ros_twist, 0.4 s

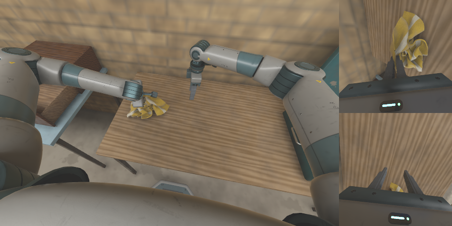R 671 -23 149, 0 0 -100, -100 -9 0, 61. L 610 267 132, 58 18 -79, -77 -20 -61, 7. Base. Head 10 55. Camera 128 14 707, 56 10 -82, 17 -98 0

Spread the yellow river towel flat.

right_twist: {linear: {x: 0.000, y: 0.001, z: 0.000}, angular: {x: 0.00, y: 0.00, z: 0.00}}
right_gripper: {position: 0.061}
left_twist: {linear: {x: 0.058, y: 0.030, z: 0.053}, angular: {x: -0.09, y: 0.37, z: -0.11}}
left_gripper: {position: 0.006}
cmd_vel: {linear: {x: 0.000, y: 0.000}, angular: {z: 0.000}}
head: {pan: 0.00, tilt: 0.00}
